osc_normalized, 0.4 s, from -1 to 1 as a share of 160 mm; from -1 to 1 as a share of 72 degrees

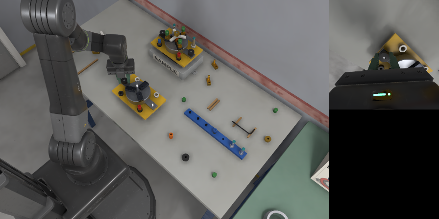R 415 171 73, 0 0 -100, 72 -69 0, 28. Base. Camera 34 -464 1068, 35 35 -87, 69 -72 -1

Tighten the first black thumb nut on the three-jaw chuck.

[-0.003, 0.001, -0.001, -0.002, -0.001, -0.667, 1.00, 0.000, 0.000, 0.000]
